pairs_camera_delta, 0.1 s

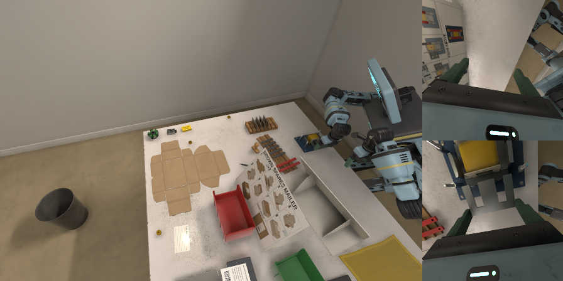R 727 41 1309, -2 50 87, 97 -21 15, 96. L 753 114 1041, 4 65 76, 97 -22 13, 100. Base. Camera 1107, -3 -66 -75

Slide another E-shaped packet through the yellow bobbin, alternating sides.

R: position x=-1 y=+1 z=+4 rotation rx=-0.1 ry=+0.1 rz=+0.2 grip=-14 | L: position x=+0 y=+0 z=+0 | base forward=+0 left=+0 turn_left=+0.0
